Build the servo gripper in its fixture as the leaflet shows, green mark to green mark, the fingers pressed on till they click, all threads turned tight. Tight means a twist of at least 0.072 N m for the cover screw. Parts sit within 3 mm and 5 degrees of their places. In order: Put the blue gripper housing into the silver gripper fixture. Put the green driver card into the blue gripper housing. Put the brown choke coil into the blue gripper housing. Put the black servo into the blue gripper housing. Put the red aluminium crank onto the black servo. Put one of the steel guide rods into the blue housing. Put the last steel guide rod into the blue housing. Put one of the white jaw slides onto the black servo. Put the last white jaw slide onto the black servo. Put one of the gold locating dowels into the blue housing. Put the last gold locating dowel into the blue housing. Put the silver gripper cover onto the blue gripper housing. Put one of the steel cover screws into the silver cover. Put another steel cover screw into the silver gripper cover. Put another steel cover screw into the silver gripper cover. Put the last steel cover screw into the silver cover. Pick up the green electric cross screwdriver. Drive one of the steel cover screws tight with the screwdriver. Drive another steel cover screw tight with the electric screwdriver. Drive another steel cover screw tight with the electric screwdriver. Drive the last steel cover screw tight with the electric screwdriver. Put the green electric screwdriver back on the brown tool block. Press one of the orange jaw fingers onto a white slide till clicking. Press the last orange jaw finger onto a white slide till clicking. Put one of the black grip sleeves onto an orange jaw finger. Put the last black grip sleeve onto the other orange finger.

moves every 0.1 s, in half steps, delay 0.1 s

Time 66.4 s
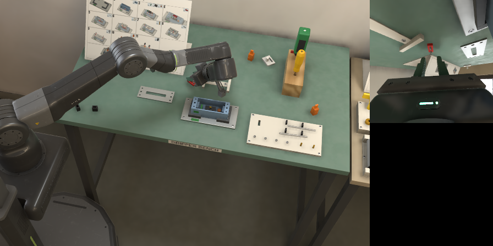C553 R512848568450571550429500430028e459766513

R498498498495500495500
R498500498490500489500
R496500501485500484500
R498502498481500481500
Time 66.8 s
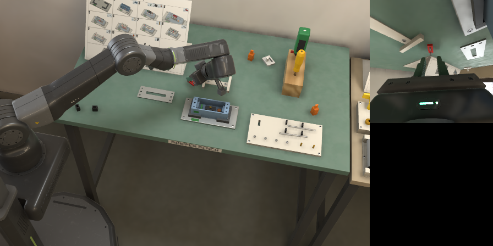C553 R512848568455577546429500430028e457762515

R498500500478500479500
R500500498478500477500
R498500498476500475500
R498500498476500475500
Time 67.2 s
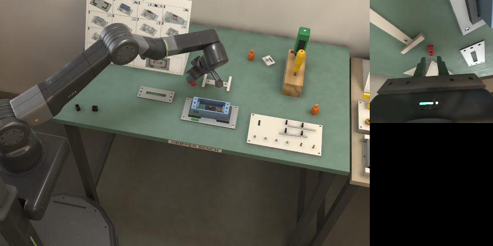C553 R513849568469590532429500430028e452755520

R498500498476500475500
R500502498476500475500
R500500498476502475500
R498498498478502477500
